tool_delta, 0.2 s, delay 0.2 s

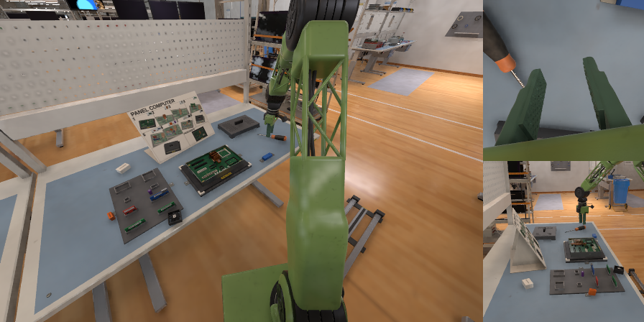R 172 535 845, -1 100 -2, -45 -2 -89, 44. Base. Camera 618, 0 66 75, 100 0 0

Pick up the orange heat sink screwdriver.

R548407511502500489500 B500500500
